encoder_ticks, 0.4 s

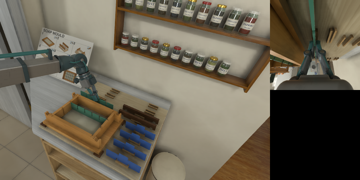R joints 20 86 112 110 -26 -77 74, 688 -341 51, 0 -46 -89, 100 -1 0, 3. Torso joints 615. Camera 142 -755 639, 76 26 -60, 42 -90 13
2279,3023,112,110,1747,1172,2892,3,615

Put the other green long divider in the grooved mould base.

2282,3062,109,107,1751,1138,2871,0,615
